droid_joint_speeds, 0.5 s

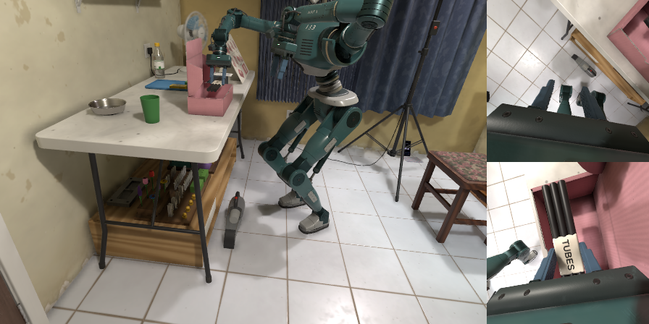R joints 105 37 -111 102 100 -54 1, 498 -82 855, 19 33 -92, 87 -49 0, 43. L joints 131 57 -114 136 102 -79 74, 344 198 939, 21 -1 -98, 0 -100 1, 50. Torso joints 279. Base. Camera 902 1215 1153, -35 -81 -47, -93 37 4

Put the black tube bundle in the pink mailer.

[-0.09, -0.04, -0.02, -0.04, -0.07, 0.06, 0.01, 0.69, 0.00, 0.00, 0.00, 0.00, 0.00, 0.00, 0.00, 0.54, 0.000, 0.000, 0.000, 0.000]
